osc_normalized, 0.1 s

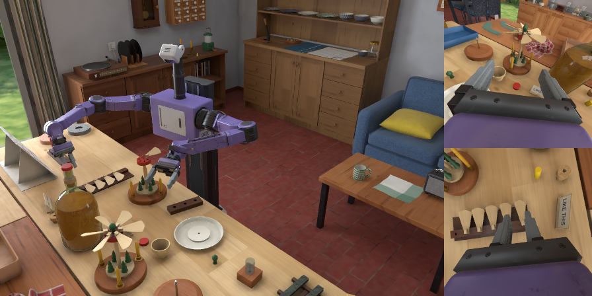R 664 -204 896, 11 59 -80, 98 -18 0, 29. L 607 358 982, 93 25 -27, 26 -97 0, 94. Base. Camera 1530 1361 1852, -72 -52 -47, -58 81 -1

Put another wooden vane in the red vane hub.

[0.000, 0.000, 0.000, 0.000, 0.000, 0.000, 0.38, 0.000, 0.000, 0.000, 0.000, 0.000, 0.000, -1.00, 0.000, 0.000, 0.000]
